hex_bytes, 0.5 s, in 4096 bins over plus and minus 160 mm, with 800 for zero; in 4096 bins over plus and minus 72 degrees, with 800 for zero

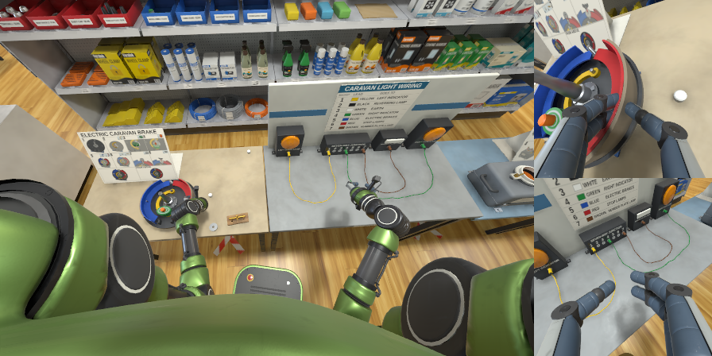R 373 685 353, 36 64 68, 89 0 -46, 21, tips 0 -19 145, 12 19 147, -12 18 147. L -375 895 389, -54 67 50, 84 47 27, 4, tips 0 10 144, 12 -11 147, -12 -11 147. Base. Camera 1791, 0 87 50, 100 0 0

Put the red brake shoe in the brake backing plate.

800800800800800800D528008008008008008008008008008637B57837FA7FD808E738008F28548006D887D80070485B800800800
